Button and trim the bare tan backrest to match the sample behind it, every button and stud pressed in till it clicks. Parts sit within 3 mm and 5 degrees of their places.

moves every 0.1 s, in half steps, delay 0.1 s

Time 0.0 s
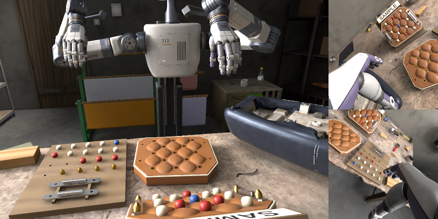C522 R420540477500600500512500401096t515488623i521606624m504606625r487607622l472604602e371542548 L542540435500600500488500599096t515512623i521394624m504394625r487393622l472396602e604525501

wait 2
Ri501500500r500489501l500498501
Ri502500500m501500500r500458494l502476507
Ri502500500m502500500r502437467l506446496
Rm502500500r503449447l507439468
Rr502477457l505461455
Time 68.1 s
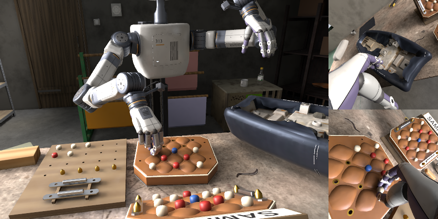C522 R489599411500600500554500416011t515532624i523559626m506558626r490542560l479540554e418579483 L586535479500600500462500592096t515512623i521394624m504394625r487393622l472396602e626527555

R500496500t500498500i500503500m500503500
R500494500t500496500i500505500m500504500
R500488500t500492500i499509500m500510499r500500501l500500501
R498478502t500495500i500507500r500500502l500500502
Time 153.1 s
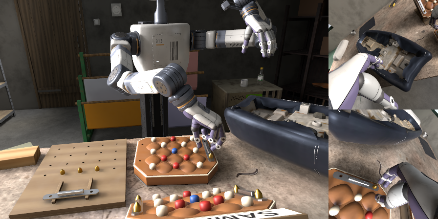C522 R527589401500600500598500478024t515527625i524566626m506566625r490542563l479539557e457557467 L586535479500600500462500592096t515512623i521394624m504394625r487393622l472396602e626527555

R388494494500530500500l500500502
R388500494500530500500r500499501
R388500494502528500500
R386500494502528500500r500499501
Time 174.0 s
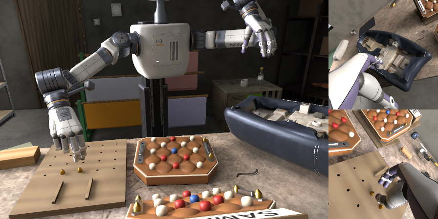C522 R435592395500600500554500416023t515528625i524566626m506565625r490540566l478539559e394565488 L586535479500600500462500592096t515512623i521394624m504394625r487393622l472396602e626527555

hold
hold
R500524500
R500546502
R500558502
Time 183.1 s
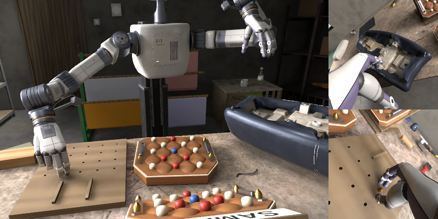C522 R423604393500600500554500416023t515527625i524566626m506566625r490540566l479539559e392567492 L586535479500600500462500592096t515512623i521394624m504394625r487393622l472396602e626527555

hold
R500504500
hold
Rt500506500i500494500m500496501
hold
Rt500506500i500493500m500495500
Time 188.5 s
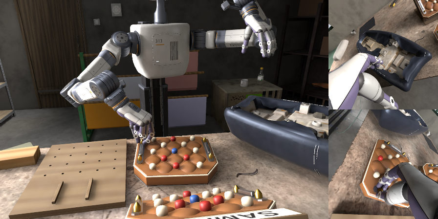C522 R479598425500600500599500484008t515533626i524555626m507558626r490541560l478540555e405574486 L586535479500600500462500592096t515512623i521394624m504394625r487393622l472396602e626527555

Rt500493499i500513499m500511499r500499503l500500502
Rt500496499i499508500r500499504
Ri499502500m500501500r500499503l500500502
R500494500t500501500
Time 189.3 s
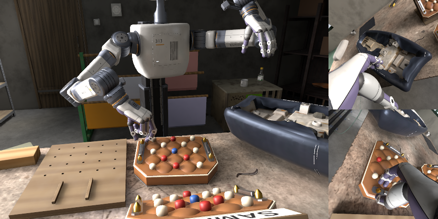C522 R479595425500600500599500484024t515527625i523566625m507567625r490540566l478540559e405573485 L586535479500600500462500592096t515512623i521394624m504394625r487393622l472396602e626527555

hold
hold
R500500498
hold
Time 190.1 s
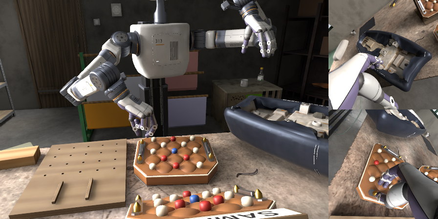C522 R481591425500600500599500483015t515532624i523562625m507563625r490540566l479539560e406571484 L586535479500600500462500592096t515512623i521394624m504394625r487393622l472396602e626527555

R594494503t500503500m500496500
R608494502t500504500i500495500m500496500
R614496502i500495500m500495500
R614500502t500503500i500495500m500495500
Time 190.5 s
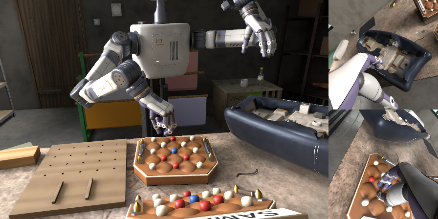C522 R499590426500600500599500484007t515536624i524557625m507558625r490540566l479539560e418573478 L586535479500600500462500592096t515512623i521394624m504394625r487393622l472396602e626527555

R612502502t500504500i500495500m500495500
R608506502i500496500m500495500
R604508502t499504500i500497500
R586508503t500502500m499500500
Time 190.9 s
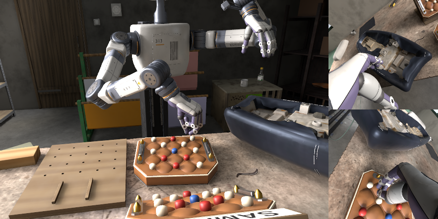C522 R521591426500600500599500484000t516540624i524552626m507552625r490540566l479539560e435572474 L586535479500600500462500592096t515512623i521394624m504394625r487393622l472396602e626527555

R564506503t500505499i499496499m499498499r500500499l500500499
R532502502t501510497i498494498m499495498r500500497l500500498
R512500501t501514495i498492497m500492497l501500497
Rt501506498i499497499m500497499r500500497
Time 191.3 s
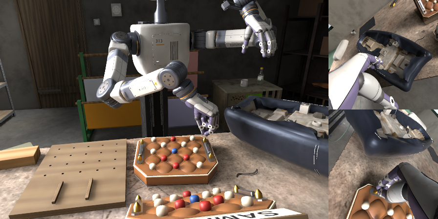C522 R533592427500600500599500483000t515542624i523550626m506550625r491540564l479539558e446571473 L586535479500600500462500592096t515512623i521394624m504394625r487393622l472396602e626527555

Rt500503499i500499499m500499500r500500497l501500497
Rt500502499l500500498
Rt500503499r499501499l500501499
Rt500504499i499498499m500498499
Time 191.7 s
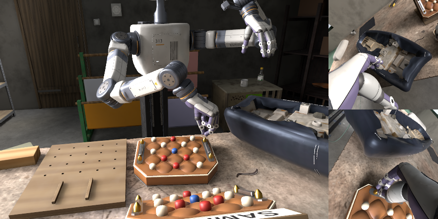C522 R533592427500600500599500483000t515542624i524551625m506550625r491540561l479539555e446571473 L586535479500600500462500592096t515512623i521394624m504394625r487393622l472396602e626527555

R498504500l500501500
R498514500
R498522500
R498526500
R498526498
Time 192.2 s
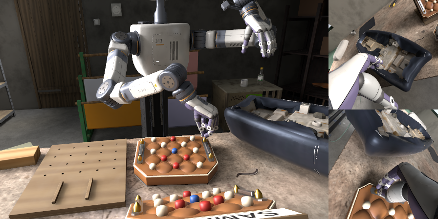C522 R532594427500600500599500484000t515542624i523551625m506550625r490541561l479540555e446572473 L586535479500600500462500592096t515512623i521394624m504394625r487393622l472396602e626527555

R500528500t500506498i499495499m500497499
R500530500t500507498i499494499
hold
R502510502
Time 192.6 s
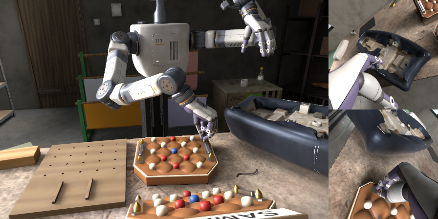C522 R532596426501600499599499483000t515541624i523549625m506549625r490541561l479540555e445574474 L585534479500600500462500592096t515512623i521394624m504394625r487393622l472396602e626527555

R502482502
R503466486m499497499
R502466460
R502482434t500504499i500501500m500498499r500500501l500499501
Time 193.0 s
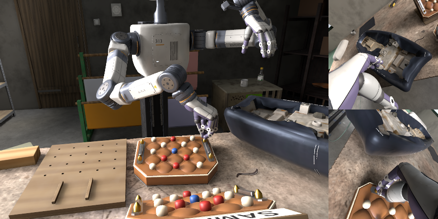C522 R532594425500600500599500483000t515542624i523547625m507550625r490541561l479540555e446572473 L586535478500600500462500592096t515512623i521394624m504394625r487393622l472396602e626527555

R501496412t501505498m500498499
R503500406t501506497i499499499m500498498
R503504416t501508497i499497499m499497498
R501510440t501512496i498495498m499495497r500501498l501501498
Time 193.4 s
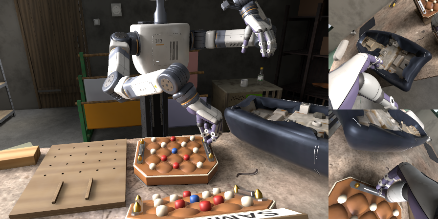C522 R533592410500600501599500484000t515542624i524550625m506550625r490541562l478539556e455563469 L586535479500600500462500592096t515512623i521394624m504394625r487393622l472396602e626527555

R500516466t501510497m500496498r500500497
R499522486t501503499i500498499m500498499r500500497l501501498
R500524494r500501498l500501499
R500526498t501502499i500499500m500499500r500501500l500500499
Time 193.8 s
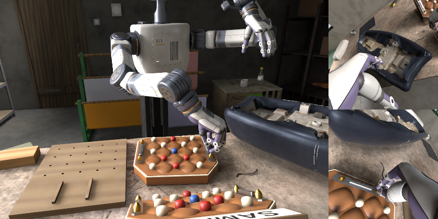C522 R533594402500600500599500484000t515543624i523550625m506550625r490541559l479540554e462557468 L586535479500600500462500592096t515512623i521394624m504394625r487393622l472396602e626527555

R502528500t501503499i499497500m500498500l500500501
R502528500t501507498i499496499m500497499r500500502
Rm500497499
R502508500t500508498
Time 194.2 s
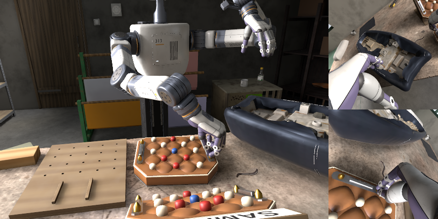C522 R533597401501600499599499483000t515541624i524548625m506548624r490542560l478541554e463557469 L585534479500600500462500592096t515512623i521394624m504394625r487393622l472396602e626527555

R502480500i499497499
R484466501
R454466499
R416484499t500503499i500502500m500500499r500499501l501499501e424516494
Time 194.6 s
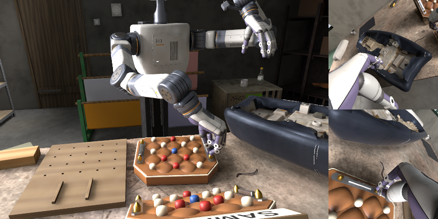C522 R532593401500600500599500484000t515542624i523547625m506549625r490541561l478541555e462557468 L586535478500600500462500592096t515512623i521394624m504394625r487393622l472396602e626527555

R390492498r500499502l501499502
R378498497t501504499i499500500m500499499r500499503l500499502
R378498495t501507498i499499499m500497499r500500501
R380500497t501509497i499498499m500496499r500501499l500500499
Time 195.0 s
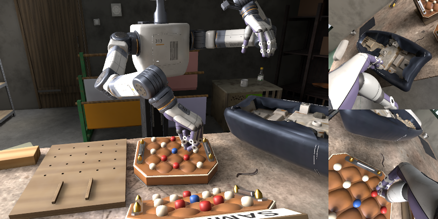C522 R513591401500600499599500483000t514542625i523548625m506550625r490540563l479540556e445561468 L585535479500600500462500592096t515512623i521394624m504394625r487393622l472396602e626527555

R380502497t501507498i500499499m500497499r500500497l501501498
R388506498t501502499i501501500m500499499r500501498
R402506497i501502500m499500499r500500501l500500501
R428512498t500501499i501503501m499501500r500500502l500499502
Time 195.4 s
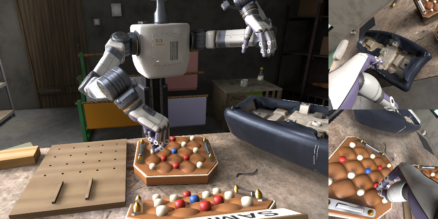C522 R490591400500600499599500483000t514541625i523548625m507550625r490541561l479540555e429564471 L586535479500600500462500592096t515512623i521394624m504394625r487393622l472396602e626527555

R460518500t500503499i501502500m499500500r500499503l500499502
R484522501t501504499m500499500r500500501
R496526500i500501500
R500528498t501503499i500502500
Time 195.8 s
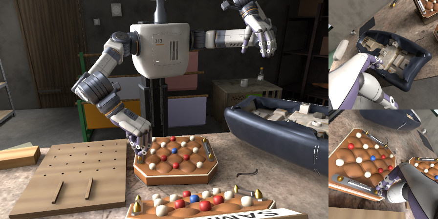C522 R479594400500600500599500484000t514541624i524548625m505550625r490540563l479539557e423565473 L586535479500600500462500592096t515512623i521394624m504394625r487393622l472396602e626527555

R500528498t501504498i500499499m500497499
R500526500t501508497i500499499m500496498r500500499l500501499
R500526500m500497499r500500498
R502508500l500501498
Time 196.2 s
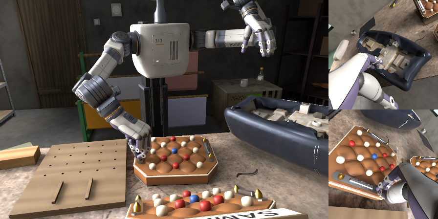C522 R479597400501600499599499483000t515541624i523546624m506549624r490541563l479539557e423566473 L586534479500600500462500592096t515512623i521394624m504394625r487393622l472396602e626527555

R500480500t501509498i499499500
R502466500
R502470500m500497499r499501499
R500488502t501506499i500501500m500499499r499500500l501499501
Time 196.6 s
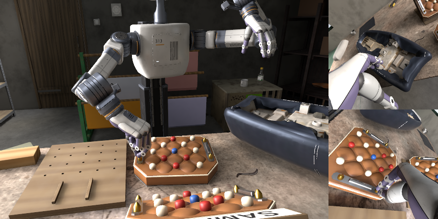C522 R479594400500600500599500484000t514542624i523547625m506549625r491541561l478540555e423565473 L586535478500600500462500592096t515512623i521394624m504394625r487393622l472396602e626527555

Rt501506498i500500499r500500501
hold
Rt502508497i499497499m500496498
Rt502512495i498494498m500493497r500501498l500501498
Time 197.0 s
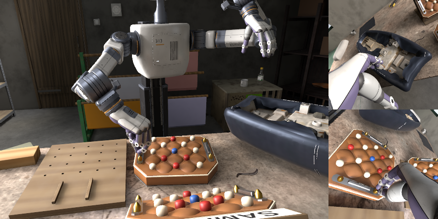C522 R479592400500600500599500484000t514543624i524550625m506551625r490541562l479539556e423564472 L586535479500600500462500592096t515512623i521394624m504394625r487393622l472396602e626527555

R501498516t501509496i498495498m500495497r500500497
R500494540t501502499i499499499m500498499r500500497l500501498
R498494568m499499499r500500499e442522531
R497496590i500499500
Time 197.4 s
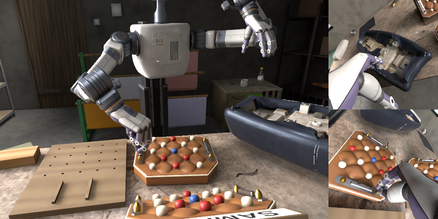C522 R479592403500600500599500484000t515543624i524550625m507550625r490541559l479540554e420566474 L586535479500600500462500592096t515512623i521394624m504394625r487393622l472396602e626527555

R497502594r499500501l500500501
R497504584
R499510558r500500501
R500518534
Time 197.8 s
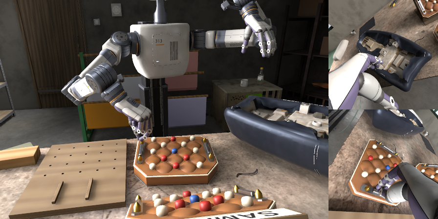C522 R479592421500600499599500483000t515543624i524550625m506551625r490541560l478541554e407570482 L586535479500600500462500592096t515512623i521394624m504394625r487393622l472396602e626527555

R501524516
R500526504
R498526500
R498528500
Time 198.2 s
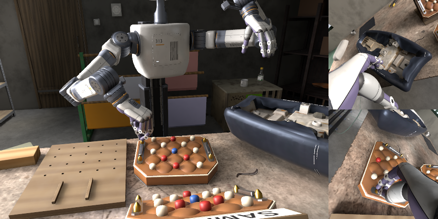C522 R479595425500600500599500483000t515543624i524550625m506551625r490541560l478541555e404572485 L586535479500600500462500592096t515512623i521394624m504394625r487393622l472396602e626527555

R500530500t501507497i499496498m500496498
Rt501505498i499495498m500495499
R502510500
R502482500
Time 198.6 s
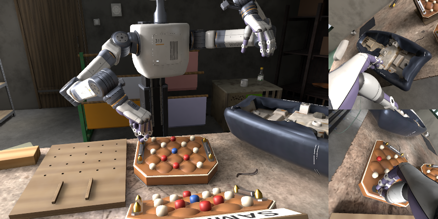C522 R478596425501600499599499483000t515544623i524549625m506551625r490541560l478541555e404573486 L585534479500600500462500592096t515512623i521394624m504394625r487393622l472396602e626527555

R502468500t500506499i498497499
R502472500i499499500m500497498
R500488502t501508498
Rt501507498r500500499l501500499
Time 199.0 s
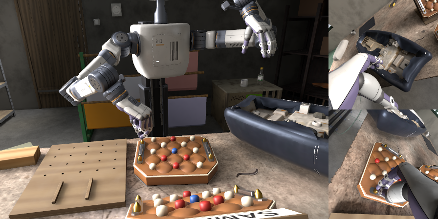C522 R479592425500600500599500484000t515543624i524549625m506550626r490541560l478541555e405571484 L586535478500600500462500592096t515512623i521394624m504394625r487393622l472396602e626527555

hold
Ri498496498
Rt501507497r500501499
Rt501509497i498496498m500495497
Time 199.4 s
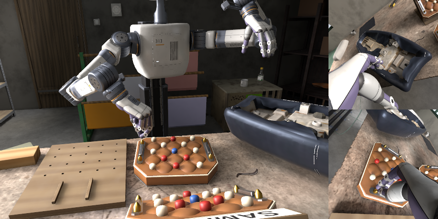C522 R479592425500600500599500483000t515544624i524550626m506551626r490541560l479541554e405571484 L586535478500600500462500592096t515512623i521394624m504394625r487393622l472396602e626527555

R500496500500502500500t501506498i499497499m499497498r499501498l500500499
R498480500500510500500t500491502i502510503m500511503r499500500l501500500
R494458504500520500500t500463503i503535503m501531504r500500503l501499504
R479434511500528500500t500446500i502550499m500550501r500500505l500499503
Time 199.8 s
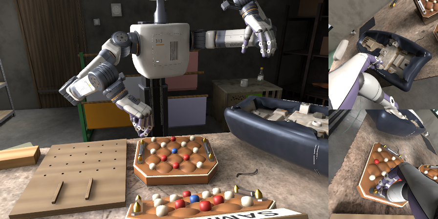C522 R479591425500600500598500481000t515544624i524552626m506552626r490542558l479541553e404571484 L586535479500600500462500592096t515512623i521394624m504394625r487393622l472396602e626527555

R463418520500528500500t501453497i500537498r500499503
R444416529500528500500i498527495m499526496r500500502l500500502
R432422536500528500500t500491497i498513496m500510497r500500502
R422436542502528500500i498506498r500500502
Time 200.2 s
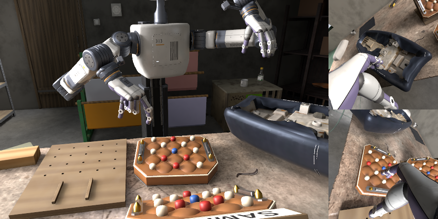C522 R472576429500600499593500463096t516490624i526600626m506602627r490541563l478540557e397565486 L586535479500600500462500592096t515512623i521394624m504394625r487393622l472396602e626527555

R416442543502528500500l500500502
R409452545502528500500r500499501
R409456547500528500500r500499501
R419462544500526500500r500499501e434450575
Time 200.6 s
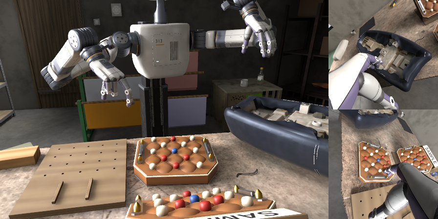C522 R456564437500600500584500446096t515488623i524606624m506606625r490541565l478540559e381555497 L586535479500600500462500592096t515512623i521394624m504394625r487393622l472396602e626527555

R432464538500522500500e473510549
R438472533502522500500e496550530
R445478525502526500500
R459486520502522502500
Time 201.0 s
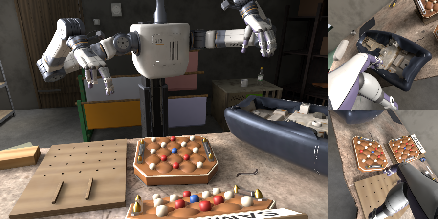C522 R441557445501600499574499432096t515488622i524606624m506606625r490540566l478540560e373553508 L586534479500600500462500592096t515512623i521394624m504394625r487393622l472396602e626527555

R477492511
R492498504502504502500
hold
hold
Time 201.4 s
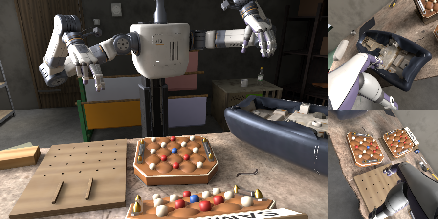C522 R436555448500600500566500425096t515488622i524606624m506606625r490540566l478540560e373557510 L586535479500600500462500592096t515512623i521394624m504394625r487393622l472396602e626527555

R500502500500500500500
hold
hold
hold
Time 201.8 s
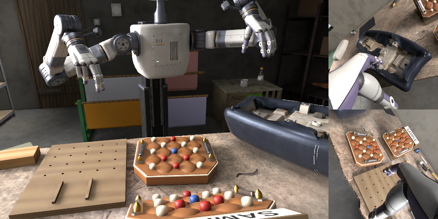C522 R436555448500600500566500425096t515488622i524606624m506606625r490540566l478540560e373557510 L586535479500600500462500592096t515512623i521394624m504394625r487393622l472396602e626527555

hold
hold
hold
hold
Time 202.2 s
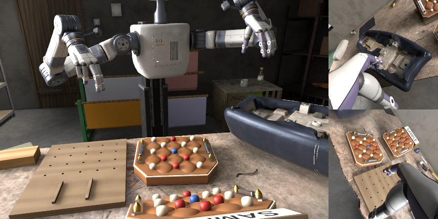C522 R436555448500600500566500425096t515488622i524606624m506606625r490540566l478540560e373557510 L586535479500600500462500592096t515512623i521394624m504394625r487393622l472396602e626527555

hold
hold
hold
hold
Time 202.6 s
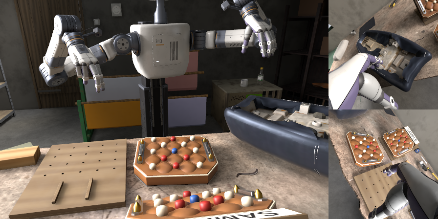C522 R436555448500600500566500425096t515488622i524606624m506606625r490540566l478540560e373557510 L586535479500600500462500592096t515512623i521394624m504394625r487393622l472396602e626527555

done
